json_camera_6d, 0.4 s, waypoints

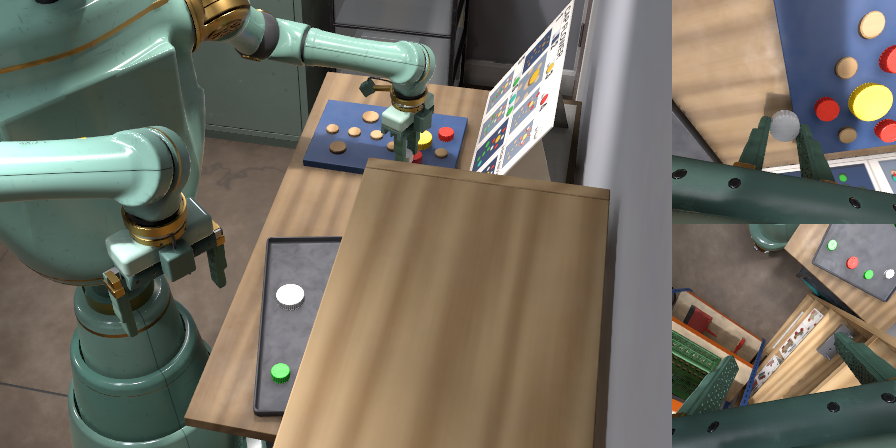R -190 89 1163, 3 71 70, 80 -44 42, 110. L 138 -140 1944, 2 73 68, 62 -55 57, 31. Base. Camera 1348, -3 -72 -70
{"right": {"position": [-0.190, 0.089, 1.163], "rotation": [-0.605, -0.543, 0.582, 0.795, -0.442, 0.415], "gripper": 0.110}, "left": {"position": [0.138, -0.140, 1.944], "rotation": [-0.787, -0.412, 0.460, 0.617, -0.547, 0.566], "gripper": 0.031}, "base": [0.000, 0.000, 0.000]}

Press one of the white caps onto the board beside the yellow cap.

{"right": {"position": [-0.190, 0.089, 1.163], "rotation": [-0.605, -0.543, 0.582, 0.795, -0.441, 0.416], "gripper": 0.110}, "left": {"position": [0.201, -0.177, 1.986], "rotation": [-0.826, -0.378, 0.418, 0.564, -0.579, 0.589], "gripper": 0.021}, "base": [0.000, 0.000, 0.000]}
